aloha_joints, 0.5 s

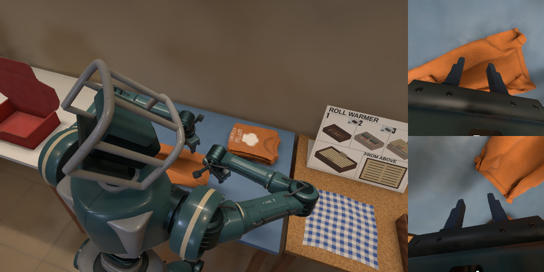R joints 78 45 -94 128 -119 81 -73, 384 -127 887, 26 5 -96, 34 93 14, 45. L joints 87 21 -99 100 -107 81 55, 466 45 894, 21 4 -98, -42 -90 -13, 44. Torso joints 391. Base. Camera -228 -337 1808, 62 28 -73, 45 -89 4
[1.517, 0.373, -1.726, 1.740, -1.872, 1.406, 0.959, 0.40, 1.361, 0.780, -1.641, 2.231, -2.082, 1.415, -1.280, 0.41, 0.391, 0.000, 0.000, 0.000]

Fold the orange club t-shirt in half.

[1.478, 0.180, -1.681, 1.470, -1.814, 1.425, 1.188, 0.46, 1.386, 0.707, -1.681, 2.218, -2.029, 1.419, -1.541, 0.47, 0.388, 0.000, 0.000, 0.000]
